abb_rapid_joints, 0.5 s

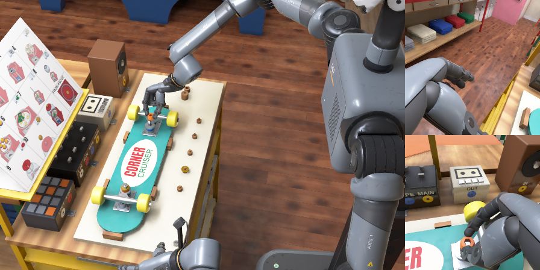R joints 72 68 -104 78 -119 22 -75, 644 -298 122, 20 44 -87, 77 -63 -14, 5, tips 17 31 123, 25 61 124, 6 45 64, -14 43 57. L joints -3 36 3 97 -136 45 -124, 590 289 165, 38 -61 -69, -76 -63 14, 96, tips 17 13 122, 29 -106 123, 6 -107 125, -18 -107 121. Torso joints 780. Camera 410 937 1313, 3 -69 -72, -100 -6 1
T_ROB_R: MoveAbsJ [72.3,67.6,-104.0,78.2,-118.7,21.8,-74.5], vmax, fine, tool0;
T_ROB_R: g_MoveTo 5.3;
T_ROB_R: Set_thumb [16.7,31.2,123.4];
T_ROB_R: Set_index [24.8,61.0,124.4];
T_ROB_R: Set_middle [5.6,45.0,63.6];
T_ROB_R: Set_ring [-13.5,42.7,56.5];
T_ROB_L: MoveAbsJ [-2.6,35.9,3.4,96.7,-135.6,44.9,-124.0], vmax, fine, tool0;
T_ROB_L: g_MoveTo 96.0;
T_ROB_L: Set_thumb [16.9,12.6,122.0];
T_ROB_L: Set_index [29.1,-106.0,123.5];
T_ROB_L: Set_middle [5.6,-106.9,124.6];
T_ROB_L: Set_ring [-18.0,-107.0,121.0];
Set_torso [779.6];

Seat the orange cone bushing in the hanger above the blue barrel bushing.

T_ROB_R: MoveAbsJ [71.9,65.5,-104.2,75.8,-117.1,21.6,-75.8], vmax, fine, tool0;
T_ROB_R: g_MoveTo 0.0;
T_ROB_R: Set_thumb [18.7,39.1,121.4];
T_ROB_R: Set_index [23.7,54.5,122.3];
T_ROB_R: Set_middle [5.6,45.0,63.5];
T_ROB_R: Set_ring [-13.4,42.7,56.4];
T_ROB_L: MoveAbsJ [-2.6,35.9,3.4,96.6,-135.5,44.8,-124.1], vmax, fine, tool0;
